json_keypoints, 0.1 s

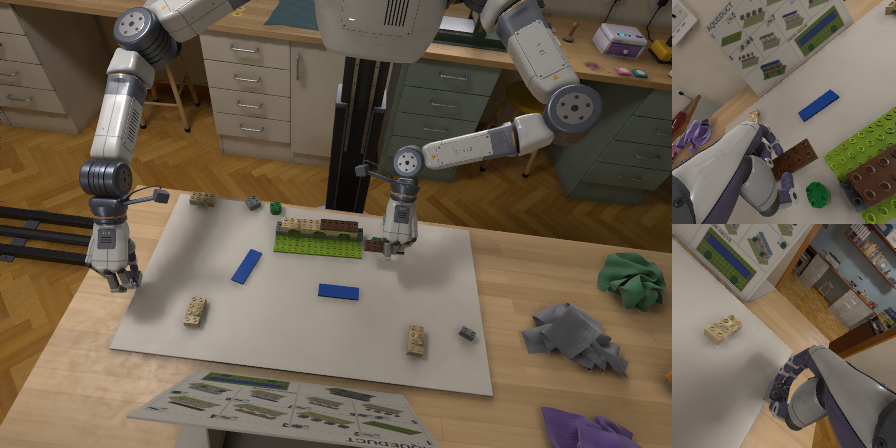R 618 -463 62, 0 0 -100, 99 14 0, 26, tips 16 24 124, 24 64 126, 7 66 125, -10 43 56, -22 42 51. L 458 93 63, -3 -2 -100, -100 -2 3, 16, tips 17 -26 106, 18 -68 107, 6 -44 64, -10 -42 58, -22 -41 52. Base. Camera 1040 -44 851, -63 1 -78, -9 99 9
{"right": {"points": [618.6, -462.3, 182.0, 595.9, -465.9, 62.0, 641.1, -459.7, 61.9], "thumb": [15.5, 24.4, 124.1], "index": [23.6, 64.5, 125.7], "middle": [6.7, 65.7, 124.6], "ring": [-9.9, 43.0, 56.0], "little": [-22.0, 42.3, 50.8]}, "left": {"points": [461.1, 94.4, 183.1, 440.3, 92.2, 63.7, 475.9, 93.0, 62.7], "thumb": [17.3, -25.7, 106.2], "index": [17.7, -68.2, 106.9], "middle": [6.5, -44.3, 64.4], "ring": [-9.7, -41.8, 57.5], "little": [-21.6, -40.9, 52.3]}, "base": [0.0, 0.0, 0.000]}

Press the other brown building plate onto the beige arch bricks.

{"right": {"points": [618.4, -462.9, 181.9, 602.9, -465.5, 61.9, 633.7, -461.3, 61.9], "thumb": [18.7, 54.4, 113.3], "index": [21.5, 47.5, 119.8], "middle": [6.0, 53.2, 119.0], "ring": [-10.1, 42.4, 55.9], "little": [-21.4, 41.5, 51.4]}, "left": {"points": [448.5, 38.5, 192.1, 434.3, 35.8, 72.5, 454.7, 36.4, 71.9], "thumb": [17.6, -28.9, 105.0], "index": [18.1, -65.0, 105.9], "middle": [6.5, -44.3, 64.3], "ring": [-9.7, -42.0, 57.3], "little": [-21.3, -40.9, 52.3]}, "base": [0.0, -0.2, 0.000]}
